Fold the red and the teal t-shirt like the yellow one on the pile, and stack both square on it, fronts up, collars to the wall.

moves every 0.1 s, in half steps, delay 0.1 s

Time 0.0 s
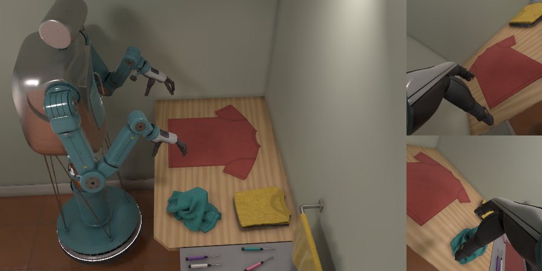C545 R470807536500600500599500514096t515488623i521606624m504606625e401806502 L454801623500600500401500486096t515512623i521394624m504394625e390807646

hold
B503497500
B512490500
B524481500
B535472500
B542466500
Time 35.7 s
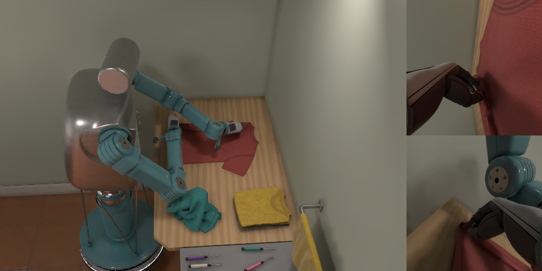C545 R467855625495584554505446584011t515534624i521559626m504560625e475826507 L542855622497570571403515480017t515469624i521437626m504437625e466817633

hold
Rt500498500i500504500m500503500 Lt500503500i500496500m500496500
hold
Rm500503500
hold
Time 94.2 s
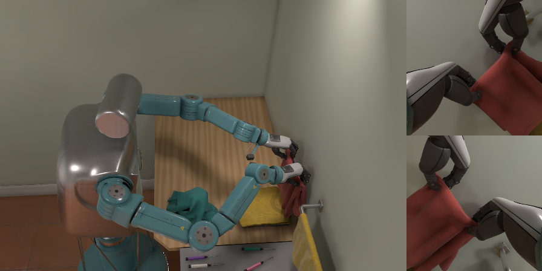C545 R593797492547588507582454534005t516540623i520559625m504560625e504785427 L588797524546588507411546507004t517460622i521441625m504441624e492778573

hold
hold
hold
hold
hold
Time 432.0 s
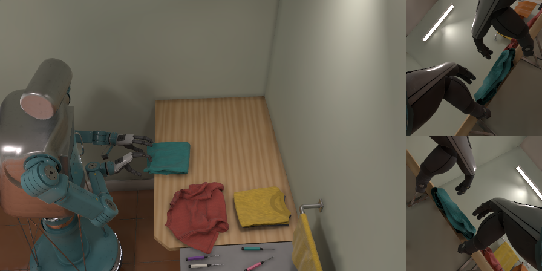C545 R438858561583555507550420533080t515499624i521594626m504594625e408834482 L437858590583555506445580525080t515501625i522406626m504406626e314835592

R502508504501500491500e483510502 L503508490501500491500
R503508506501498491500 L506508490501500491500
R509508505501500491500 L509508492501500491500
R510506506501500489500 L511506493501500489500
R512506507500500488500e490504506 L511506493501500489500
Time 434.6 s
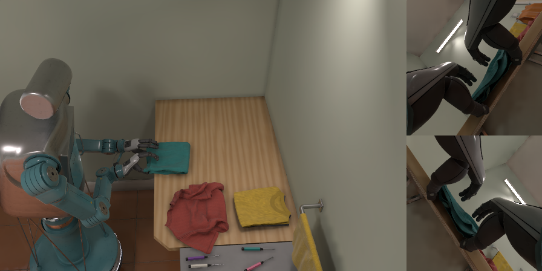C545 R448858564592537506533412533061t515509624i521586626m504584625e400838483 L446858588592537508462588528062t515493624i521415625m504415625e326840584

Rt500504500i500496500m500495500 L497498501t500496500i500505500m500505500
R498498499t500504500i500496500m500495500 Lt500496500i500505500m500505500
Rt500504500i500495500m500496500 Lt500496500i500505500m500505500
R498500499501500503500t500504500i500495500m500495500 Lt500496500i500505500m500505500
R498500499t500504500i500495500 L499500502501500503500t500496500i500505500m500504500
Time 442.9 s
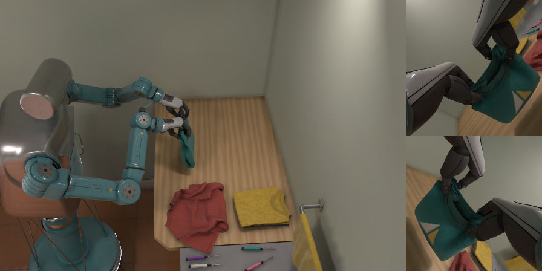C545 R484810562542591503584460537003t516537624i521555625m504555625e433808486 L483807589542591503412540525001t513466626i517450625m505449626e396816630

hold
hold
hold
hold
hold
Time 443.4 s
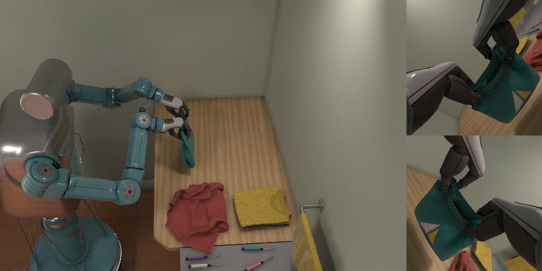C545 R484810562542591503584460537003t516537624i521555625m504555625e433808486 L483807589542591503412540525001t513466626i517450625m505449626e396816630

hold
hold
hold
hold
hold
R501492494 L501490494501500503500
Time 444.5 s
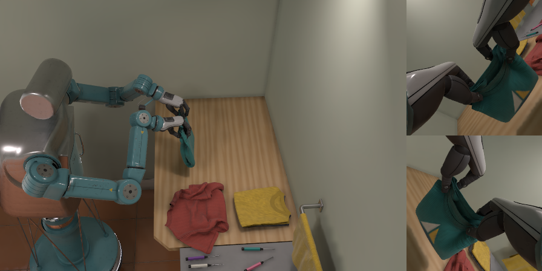C545 R484804558539592502585463537003t516537624i521555625m504555625e434805485 L482801585538592503410536525001t513466626i517450625m505449626e402812627

R498480476499500506500 L497480473500500504500
R497484473499500506500 L495484472500500504500
R496488470500498504500e513486469 L495488469500498504500
R497490466500496504500e518478457 L496490467500498504500
R495492465500496504500e518476453 L493492464499496506500
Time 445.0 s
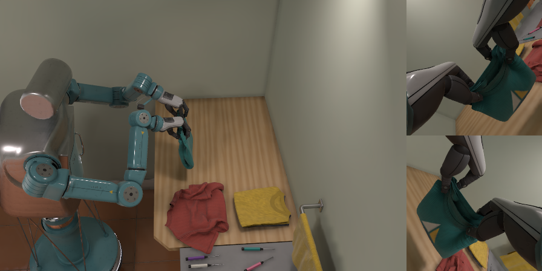C545 R483800550535594503586467538003t516537624i521555625m504555625e437802479 L481797577534594502409533524001t513466626i517450625m505449626e408808622

R493492464499496506500e515476453 L490492465500496504500
R491494463e512476451 L489492464500496504500
R492494461500498504500e510476450 L490492462500498504500
R491494460500498504500e505486455 L488494461500498504500
R491494460499496506500 L486496460499498506500
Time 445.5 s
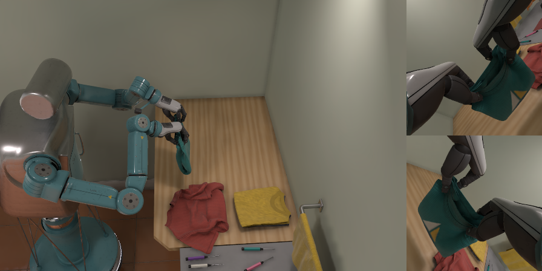C545 R481798541531595503587470540003t516537624i521555625m504555625e440797466 L478795567530595503407529521001t513466626i517450625m505449626e413806615

R490496462499496506500 L486496460500496504500
R489496459500496504500 L485496462500496504500e517486475
R489498459500498504500 L485496462500498504500e515480486
R490498462500498504500 L487496463500498504500e516474493
R489500466500498504500 L486498464500498504500e516472496
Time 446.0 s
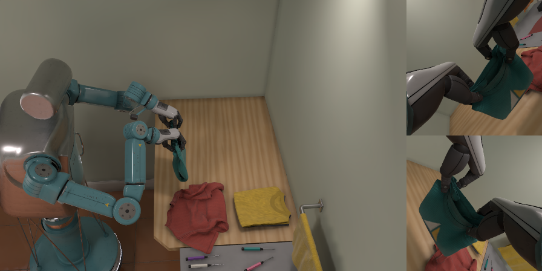C545 R478797530527596504586474543003t516537624i521555625m504555625e439798457 L475794557526596503405525518001t513466626i517450625m505449626e417802610

R489498466498498503500 L487500467500498504500e515470497
R490498469498498503500 L487500470e513470498
R491498472 L488498472499498502500e512472500
R494500483 Le507482500
L499500495
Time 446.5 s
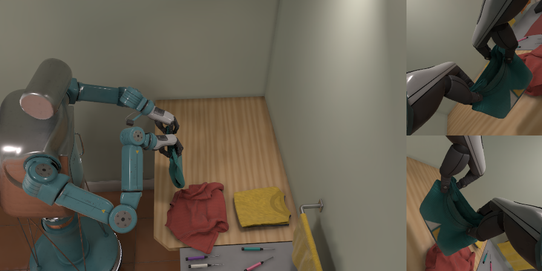C545 R475797523525597504586476544003t516537624i521555625m504555625e437798451 L471794550524597504404523517001t513466626i517450625m505449626e420795609

hold
hold
hold
hold
hold
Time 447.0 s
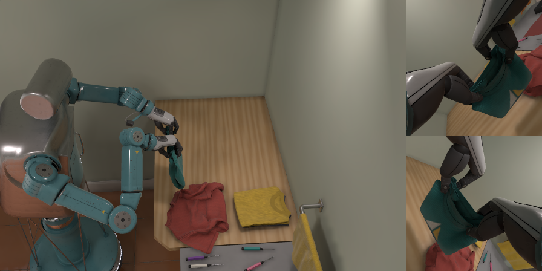C545 R475797523525597503586476544003t516537624i521555625m504555625e437798451 L472794550524597503404523517001t513466626i517450625m505449626e420796609

B503498500
B510493500
B519486500
B529479500
B537473500
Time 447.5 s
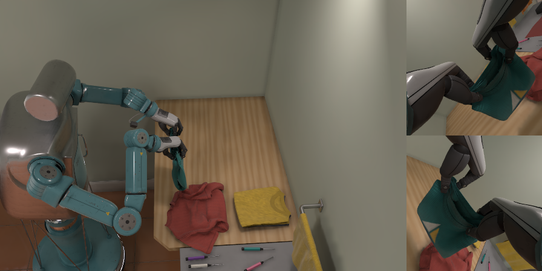C545 R483797519525597503586476544003t516537624i521555625m504555625e445798447 L480794545524597503404523517001t513466626i517450625m505449626e429796605

B543469500
B548466500
L500500500 B551463500
B553462500
B552462500
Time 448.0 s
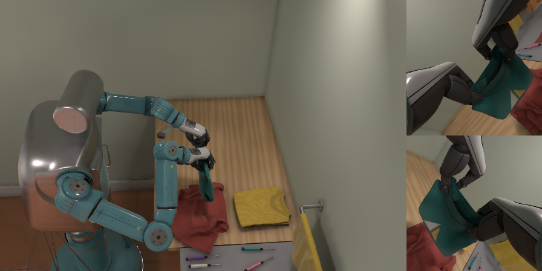C545 R513797504525597503586476544003t516537624i521555625m504555625e474798432 L509794530524597503404523517001t513466626i517450625m505449626e458796590

B550464500
B546467500
B540471500
B533476500
B525482500
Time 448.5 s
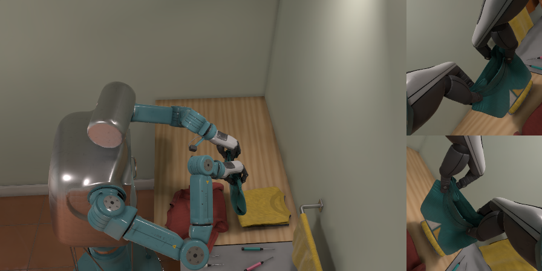C545 R539797490525597504586476544003t516537624i521555625m504555625e500798418 L535794516524597504404523517001t513466626i517450625m505449626e484796576

B516489500
B507495500
L496498502500500500500
hold
hold
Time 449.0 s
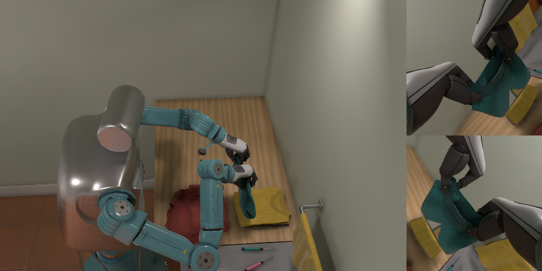C545 R543797488525597503586476544003t516537624i521555625m504555625e505798416 L539794514524597504404523517001t513466626i517450625m505449626e488795574

hold
hold
hold
hold
hold
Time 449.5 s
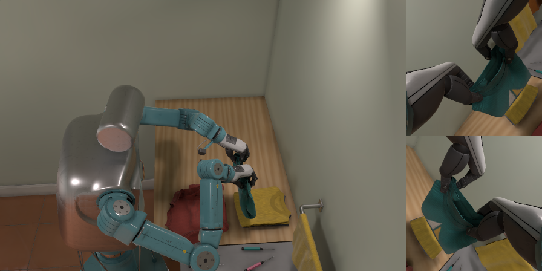C545 R543797488525597503586476544003t516537624i521555625m504555625e505798416 L539794514524597504404523517001t513466626i517450625m505449626e488796574

hold
hold
hold
hold
hold
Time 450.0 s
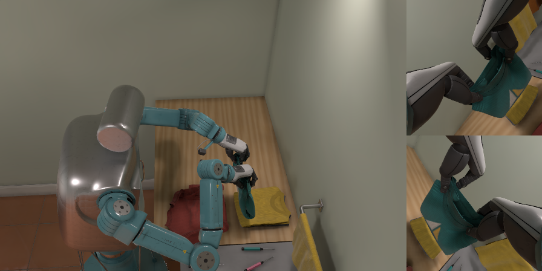C545 R543797488525597503586476544003t516537624i521555625m504555625e505798416 L540794514524597504404523517001t513466626i517450625m505449626e488796574

hold
hold
hold
hold
hold
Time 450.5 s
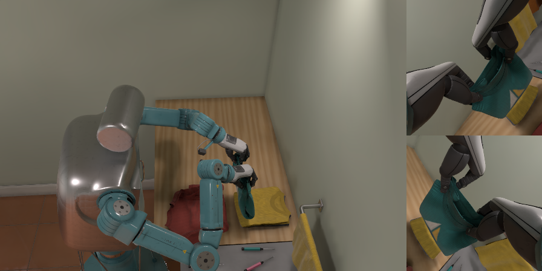C545 R543797488525597503586476544003t516537624i521555625m504555625e505798416 L539794514524597504404523517001t513466626i517450625m505449626e488796574

hold
hold
hold
hold
hold
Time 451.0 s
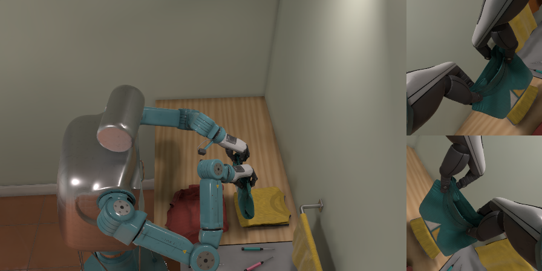C545 R543797488525597503586476544003t516537624i521555625m504555625e505798416 L539794514524597504404523517001t513466626i517450625m505449626e488796574

hold
R500508500499500502500 L500508500499500502500
R500516500 L500516500
R500522500500500504500 L500522500500500504500
R503522499500500504500 L500524500500500504500
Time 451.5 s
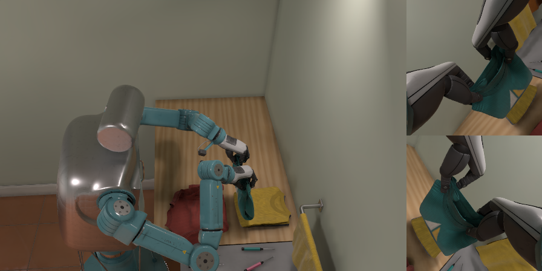C545 R543800488523597503587478544003t516537624i521555625m504555625e504799415 L539797514522597503404521516001t513466626i517450625m505449626e488797574

R503522499500500504500 L500524500500500504500
R502524501499498506500 L502524501500498504500
R500524500499498506500 L502524501500498504500
R503524499499500506500 L502524501499500506500
R507522500499500506500 L506524501499500506500
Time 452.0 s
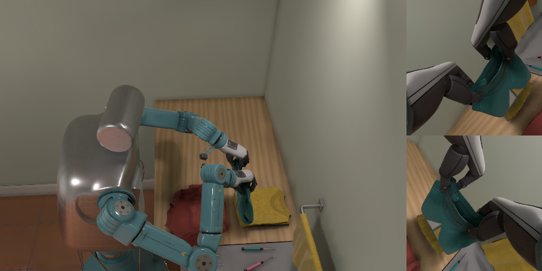C545 R544806488518598503588483545003t516537624i521555625m504555625e503802415 L540803514518598503403517516001t513466626i517450625m505449626e486800574

R511522501500500507500 L512522502498500508500
R517522503499500509500 L520522502499500509500
R524520502498500508500 L528520504499500509500
R528518504499500506500 L530518503499500506500
R528518504499500506500 L529518505499500506500
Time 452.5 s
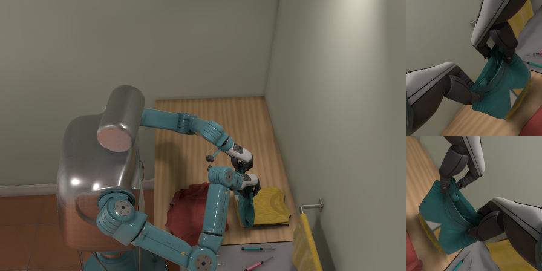C545 R548811488511599502589489545003t516537624i521555625m504555625e503803416 L545809515511599502402510516001t513466626i517450625m505449626e486801573

R526518503499500506500 L528518504e503488506
R526518503500500504500 L528518504500500504500e506478513
R526518503500500504500 L528516504500500504500e505482507
R526516503500500504500 L528516504498500503500
R526514503 L528514504498500503500
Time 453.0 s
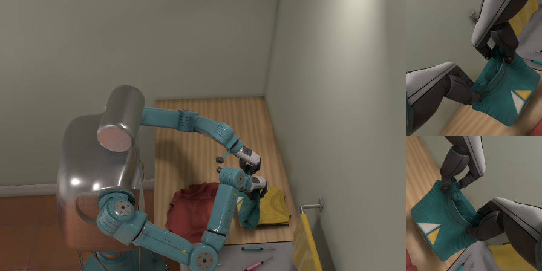C545 R555816489506600501589494545003t516537624i521555625m504555625e504803418 L552814516507600501401506516001t513466626i517450625m505449626e487798574

R526514503501500503500 L528514504500500504500
R526514503500500504500 L528514504500502504500
R526512503 L525514505
R523510504498500503500 L525512505498500503500
R521510503 L523510504
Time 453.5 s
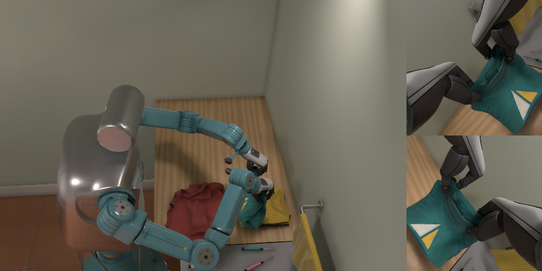C545 R561820490503600500589497545003t516537624i521555625m504555624e505802422 L559817517503600500401503516001t513466626i517450625m505449626e488797571

R521508503501500503500 L521508503501500503500
R521508503501502503500 L521508503501500503500
R520506502501502503500 L521506503
R517506503499500502500 L517506503499500502500
L511502501
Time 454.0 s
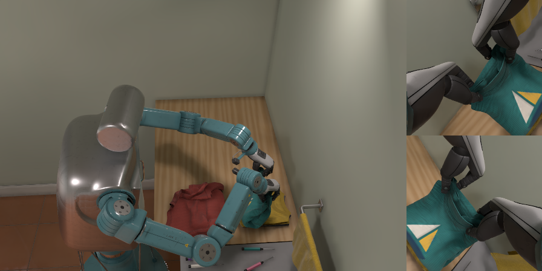C545 R566822491500600500589500545003t516537624i521555625m504555624e506801425 L564819518500600500401500516001t513466626i517450625m505449626e490795569

R503502499 L503500502
hold
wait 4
R500498500 L500500500
R499498502
hold
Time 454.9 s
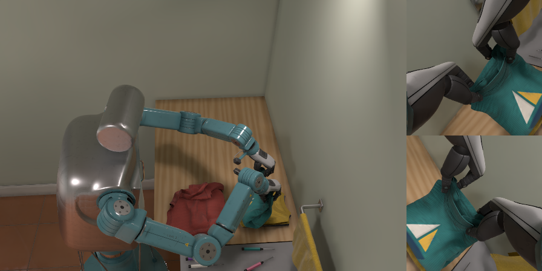C545 R567822491500600500589500545003t516537624i521555625m504555624e506801425 L564819518500600500401500516001t513466626i517450625m505449626e490795568

hold
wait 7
R507506500499500502500 L508506502
R513512501 L517514503499500502500
R520518502501500503500 L521518503
R521520503501500503500 L523520504501500503500
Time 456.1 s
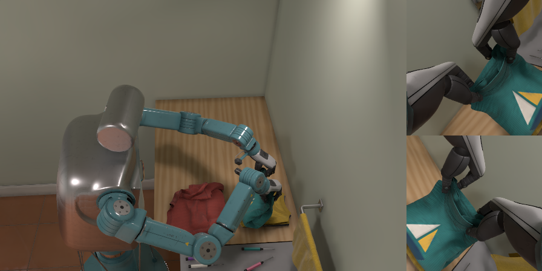C545 R568823491499600500589501545003t516537624i521555625m504555624e506800426 L567821518499600500401499516001t513466626i517450625m505449626e490795567

R523520504 L523522504500500504500
R525522505499500502500 L525524505
R526524503498500503500 L527526506499500502500
R526526503498500503500 L528528504499500502500
R526528503500500504500 L528530504501502503500
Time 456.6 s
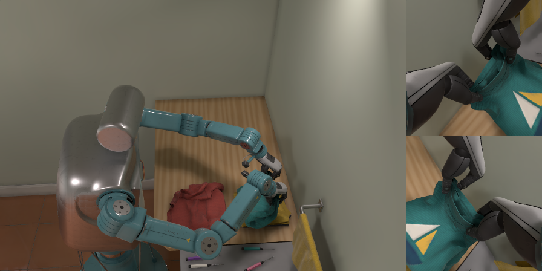C545 R575829492496600499589504545003t516537624i521555625m504555624e507799431 L573828519497600499401497516001t513466626i517450625m505449626e491794562

R523528504 L528530504501502503500
R523528504 L525532505499500502500
R523528504499500502500 L522532506499500502500
R521528503 L520532505
R519528504 L520530505e510478474
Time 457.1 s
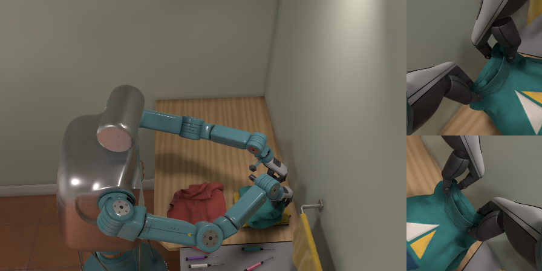C545 R581836493494600499589506545003t516537624i521555625m504555624e508798438 L579836520494600499402494517001t513466626i517450625m505449626e493791554

R519526504500500500500 L519528504500500500500e510474471
R516524504 L519526504e506470457
R512522502 L514522503499498502500e503466442
R511520501500500500500 L508516502e502464436
R507512500 L502512501e499476458
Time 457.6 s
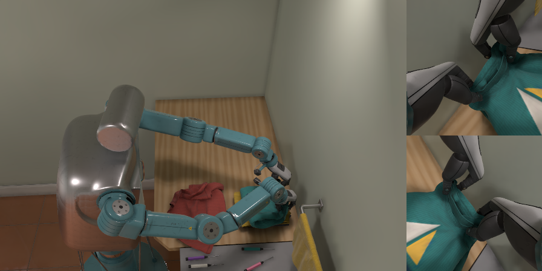C545 R585843494493600499589507545003t516537624i521555625m504555625e508796443 L584842521493600498402493517001t513466626i517450625m505449626e494782542

hold
R500502500
hold
hold
hold
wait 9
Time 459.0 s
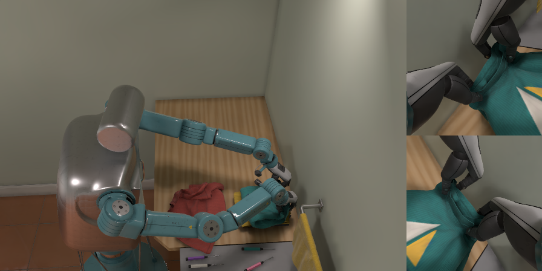C545 R585844494493600499589507545003t516537624i521555625m504555625e508796443 L584843521493600499402493516001t513466626i517450625m505449626e494781540

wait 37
R496492500 L500486500501500498500e504520541
R489480499 L491476499e500538581
R485474498499500497500 L480476498501502498500e500534585
R484474496 L479474497501500498500e499514566
R482472495501500498500 L477470496501500498500
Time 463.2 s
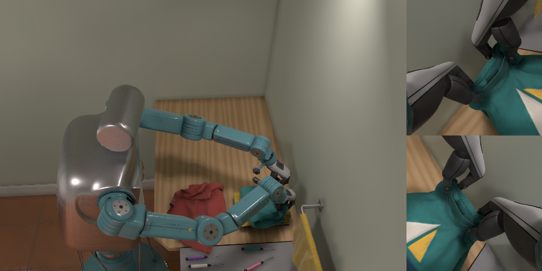C545 R583839494494600499589506545003t516537624i521555625m504555625e508798439 L581838521495600500401495517001t513466626i517450625m505449626e494787556

R480468495502500497500 L477466496501500498500
R475466495 L476466498501500498500
R473468494501500498500 L474466497499500497500
R473466494499500497500e498498471 L471464495499500497500
R471466495500500496500 L468464496501500498500
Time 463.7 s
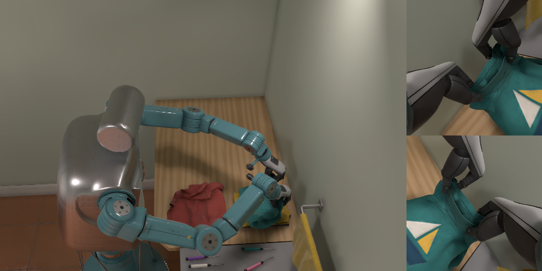C545 R577831493497600500589503545003t516537624i521555625m504555625e507800431 L575829520498600500401498516001t513466626i517450625m505449626e493787566

R469464494 L466462495502500497500
R465466494501500498500 L465464494500500496500
R465466494500500496500 L462464494
R463468493500500496500 L462466494499500497500
R462470494500500496500 L460466493500500496500
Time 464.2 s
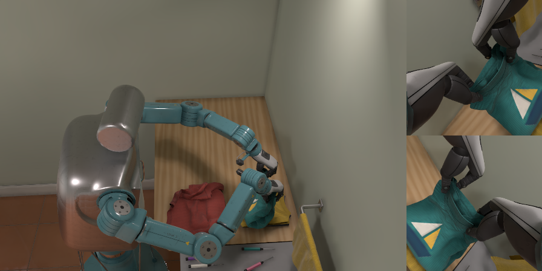C545 R568822491502600500590498544003t516537624i521555625m504555625e506800425 L565820518501600500401501516001t513466626i517450625m505449626e491786574

R462472494500500496500 L457468494501500494500
R459472495501498494500 L456472496501500494500
R457474494501498494500 L455474495501500494500
R457476494501500494500 L455476495503500495500e495492520
R459478495500500496500 L456476493503500495500e496490519
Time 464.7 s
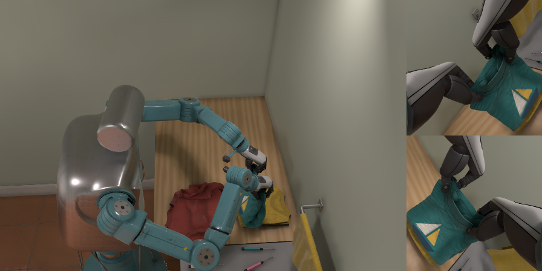C545 R557815490508600501589493545003t516537624i521555625m504555625e504802419 L554812517508600502402507516001t513466626i517450625m505449626e489786580

R462478494500500496500 L459476495501500494500e496492516
R464478495501500494500 L462476494500500496500
R465476496501498494500 L464476495500500496500
R470478497500498496500 L465476496501500494500
R473478498500500496500 L469478498501500494500
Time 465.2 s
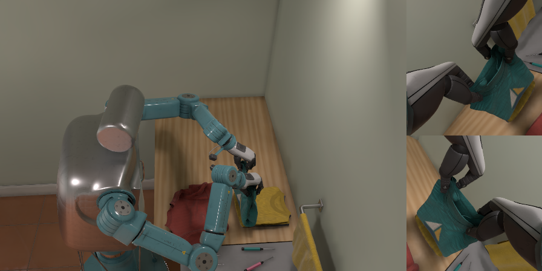C545 R548809489513599502588487545003t516537624i521555625m504555625e503802416 L544806515513599502402513516001t513466626i517450625m505449626e488784583

R475478499500500496500 L472478500500500496500
R477478500500500496500 L476478502500500496500
R478482501500500496500 L478482501502500497500
R487490502 L486490501
R496496500 L495496501
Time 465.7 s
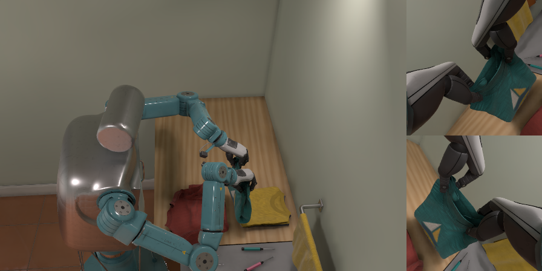C545 R543804489517599503588484545003t516537624i521555625m504555625e504801417 L538801515517598503403517516001t513466626i517450625m505449626e488783584

L500498500500500500500
R500500500 L500500500
R497508501 L495508501
R494514503 L491516504
R494518503 L494518503
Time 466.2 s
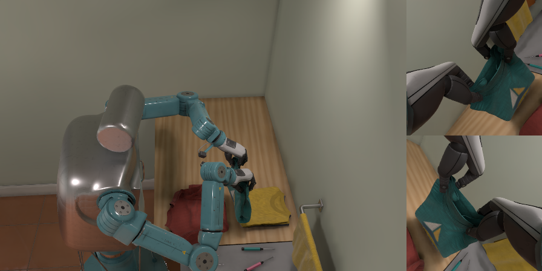C545 R542805489517599503588484545003t516537624i521555625m504555625e504802417 L537803516517598503403517516001t513466626i517450625m505449626e487784585

R496518502 L501518503499500502500
R504520500500500504500 L508520502500500504500
R512518502499500506500 L514520503499500506500
R520518502499500506500 L521518503498500508500
R523518504499500506500 L526516503498500508500
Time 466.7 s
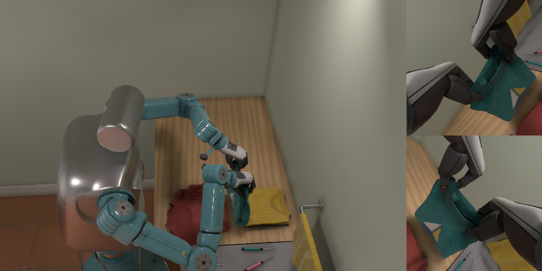C545 R544810490513599502588487545003t516537624i521555625m504555625e503804417 L540808516513599502402513516001t513466626i517450625m505449626e487786585

R524518502499500506500e503494502 L528518504500500507500
R524516502499500506500 L526518503500500504500
R527516502500500504500 L528518504500500504500
R526518503500500504500 L529516505500500504500
R528516504500500504500 L530516503500500504500
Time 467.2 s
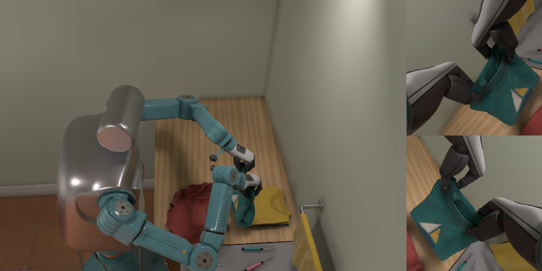C545 R550815491508600501589492545003t516537624i521555625m504555625e503803418 L547812517508600502402507516001t513466626i517450625m505449626e487787583

R529516503500500504500 L530516503498500503500e503496495
R530516503500500504500 L532516504498502503500
R530516503500502504500i499487495 L534516505500500504500
R532516504500502504500 L534518505500500504500
R532516504500500504500 L532518504500500504500
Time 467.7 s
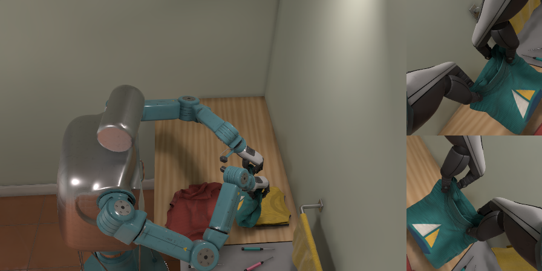C545 R558819492503600501590497544003t516537624i522555625m504555625e504802421 L555817518503600501401503516001t513466626i517450625m505449626e489787580

R530518503500500504500 L532518504500500504500
R529520503500500504500t501521492 L532520504500500504500
R529520503500500504500 L530520503498502503500
R528520504498500503500 L529522505498500503500
R528522504499500502500 L529524505
